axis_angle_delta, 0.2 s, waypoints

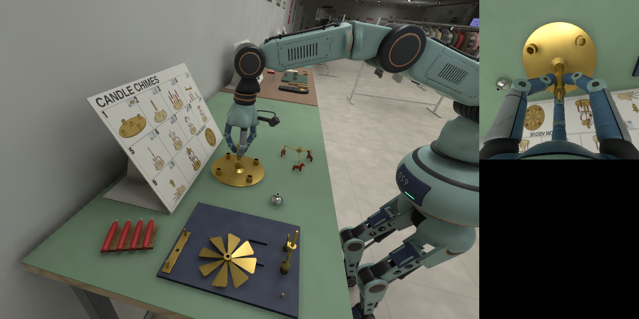R 678 31 77, 0 0 -100, 82 58 0, 13, tips 0 -14 147, 13 8 146, -12 7 146. Base. Camera 713 614 423, -5 -84 -55, -100 1 8

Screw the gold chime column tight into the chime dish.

position: 0.0 0.1 0.0; rotation: 0.00 0.00 -1.00 55.7; gripper: 0.0; thumb: 0.0 0.9 -0.5; index: -0.9 -0.6 -0.5; middle: 1.0 -0.6 -0.5
base: 0.0 0.0 0.0
